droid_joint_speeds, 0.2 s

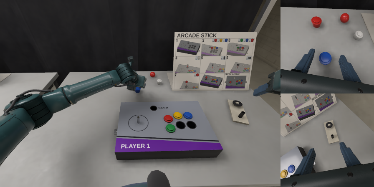R joints 49 68 -26 132 -120 102 60, 436 -336 210, 60 -16 -78, -27 -96 0, 60. L joints 66 24 -71 82 -144 64 49, 655 86 52, 68 -12 -72, -17 -98 -1, 60. Torso joints 369. Base. Camera 113 10 456, 76 9 -65, 11 -99 0

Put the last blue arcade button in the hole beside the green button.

[0.00, 0.00, 0.00, 0.00, 0.00, 0.00, 0.00, 0.46, -0.12, -0.05, -0.04, -0.16, -0.10, -0.18, 0.01, 0.45, 0.000, 0.000, 0.000, 0.00]
